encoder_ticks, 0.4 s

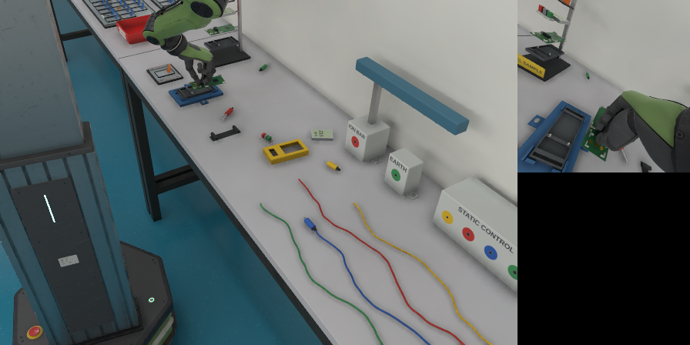R joints -50 55 120 -80 127, 186 -467 885, 2 -5 -100, 8 -100 5, 2, tips 14 38 124, 24 55 126, 5 54 125, -10 43 56. Torso joints 836. Base. Camera -1152 -182 1635, 73 -26 -64, -33 -94 0
1476,2678,3409,1134,3488,2,14,38,124,24,55,126,5,54,125,-10,43,56,836,0,0,2048

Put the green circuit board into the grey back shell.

1470,2682,3412,1134,3495,0,15,53,119,23,48,122,6,47,121,-10,43,56,836,0,0,2122
